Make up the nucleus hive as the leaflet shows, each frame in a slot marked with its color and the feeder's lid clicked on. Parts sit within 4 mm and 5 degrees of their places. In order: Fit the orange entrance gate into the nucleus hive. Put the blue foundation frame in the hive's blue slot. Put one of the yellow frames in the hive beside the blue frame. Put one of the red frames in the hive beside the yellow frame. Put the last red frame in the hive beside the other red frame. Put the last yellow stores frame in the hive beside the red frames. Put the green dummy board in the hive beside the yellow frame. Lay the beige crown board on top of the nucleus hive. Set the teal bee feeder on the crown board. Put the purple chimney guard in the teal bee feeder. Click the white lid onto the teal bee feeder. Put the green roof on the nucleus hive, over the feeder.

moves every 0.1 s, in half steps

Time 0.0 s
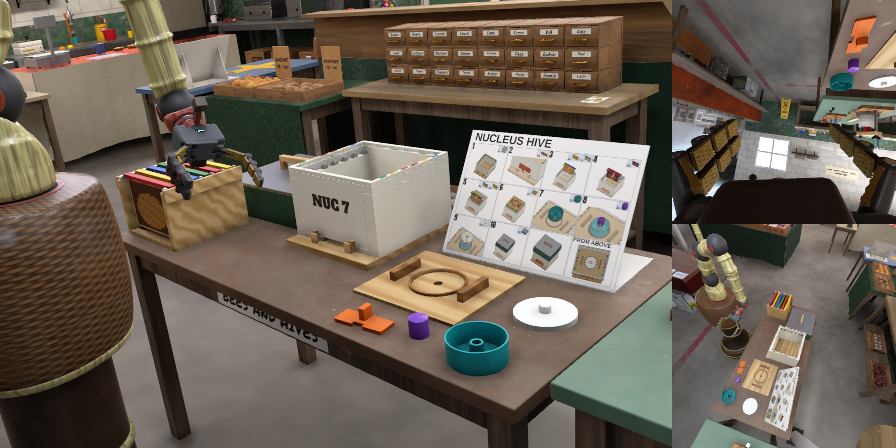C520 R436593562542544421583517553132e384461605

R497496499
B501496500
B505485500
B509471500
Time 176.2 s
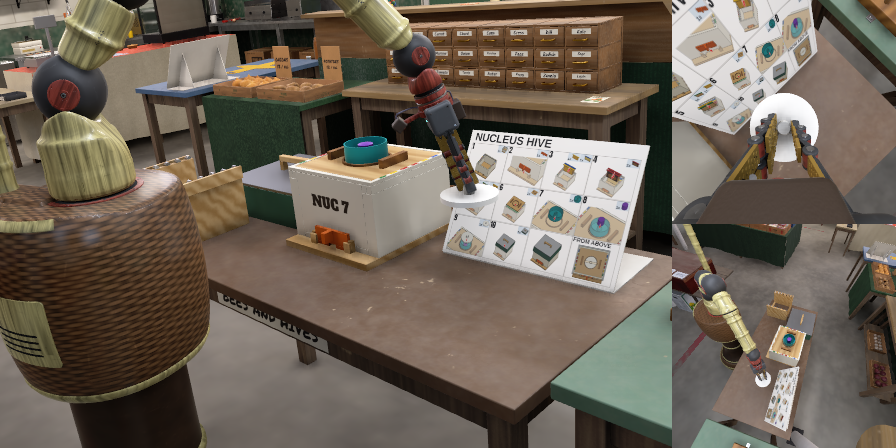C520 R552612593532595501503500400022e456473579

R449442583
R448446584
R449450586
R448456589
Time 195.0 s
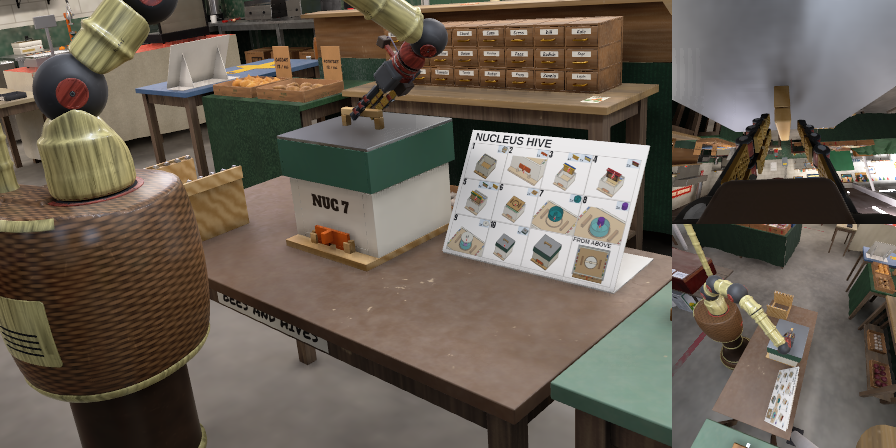C520 R507589676446562557426499432044e461488602

hold
R496494498
R500478493
R507460489500500500536
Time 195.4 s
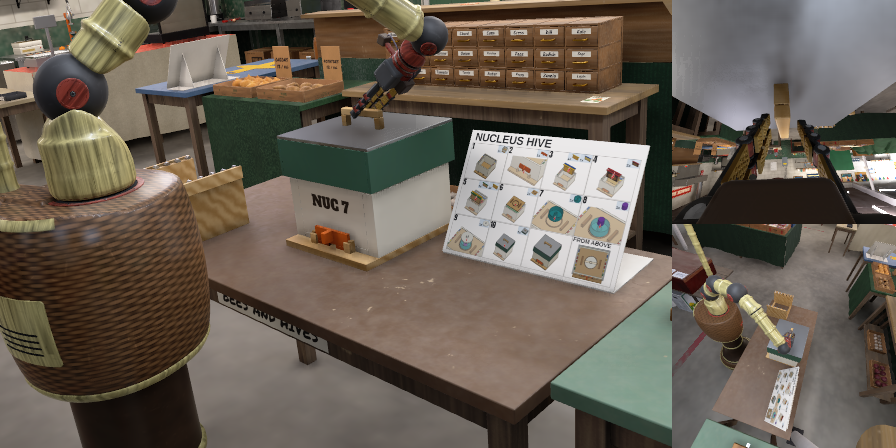C520 R508586676446562557426499432044e461487602

R516434479
R520418472
R522410471
R520418474
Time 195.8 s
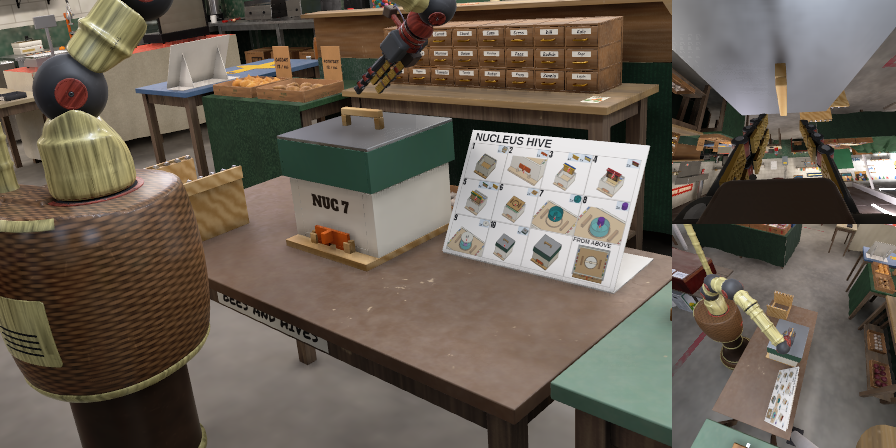C520 R512570670447562557426499433055e459481598

R516434479
R511448484
R507462489
R505468492
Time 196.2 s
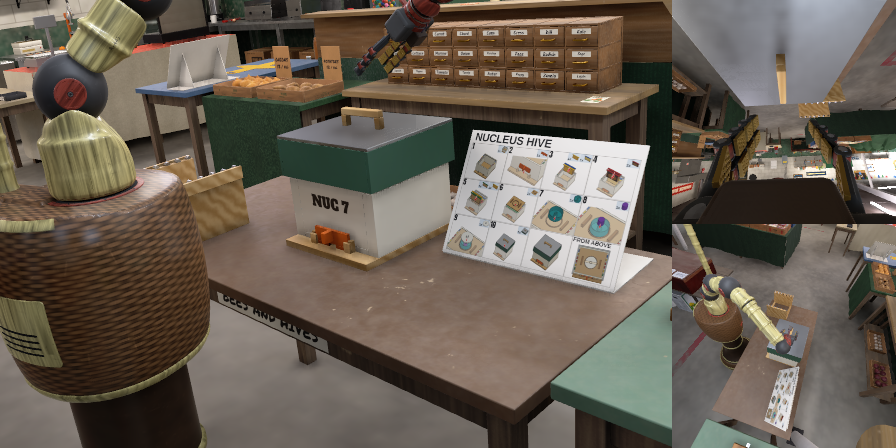C520 R516560667446562557426499432080e459478595

R500478493
R499484494
R498490497
hold
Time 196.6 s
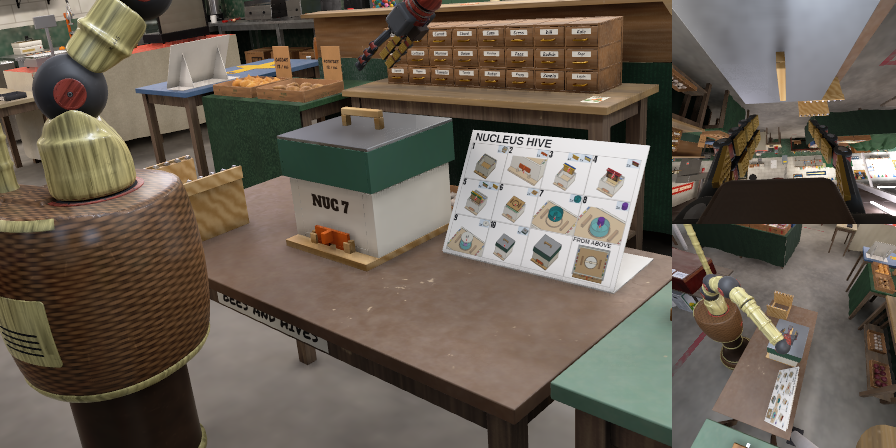C520 R516558666446562557426498432080e459478595

hold
hold
hold
hold
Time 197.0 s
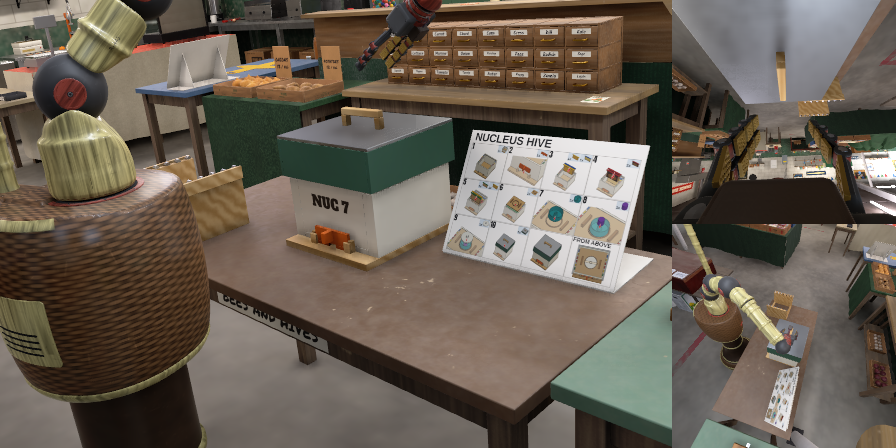C520 R516558666446562557426498432080e459478595

hold
hold
hold
hold
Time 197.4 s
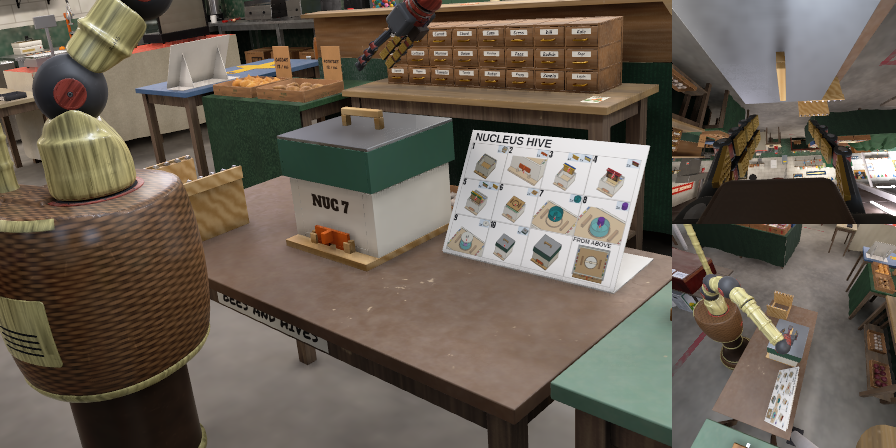C520 R516558666446562557426498432080e459478595

done
